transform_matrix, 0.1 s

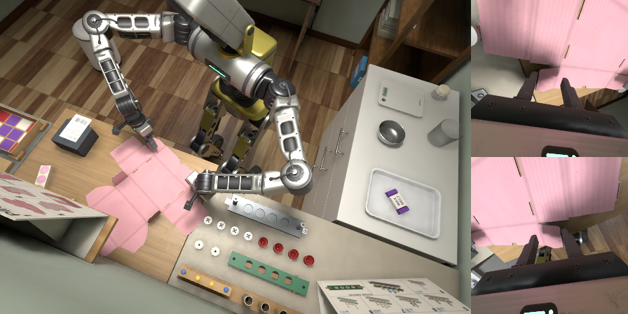R 392 -123 41, 2 32 -95, -6 -95 -32, 47. L 409 159 42, -1 -32 -95, -5 -95 32, 47. Base. Camera 594 442 1057, -35 -23 -91, -65 76 6
right matrix: 0.998 -0.057 0.021 0.392 -0.060 -0.947 0.315 -0.123 0.002 -0.316 -0.949 0.041; gripper: 0.047
left matrix: 0.999 -0.047 -0.014 0.409 -0.049 -0.947 -0.318 0.159 0.001 0.318 -0.948 0.042; gripper: 0.047
base: 0.000 0.000 0.000

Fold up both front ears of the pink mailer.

right matrix: 0.998 -0.057 0.021 0.393 -0.060 -0.914 0.400 -0.104 -0.003 -0.401 -0.916 0.059; gripper: 0.046
left matrix: 0.998 -0.055 -0.018 0.407 -0.058 -0.914 -0.403 0.141 0.006 0.403 -0.915 0.060; gripper: 0.046
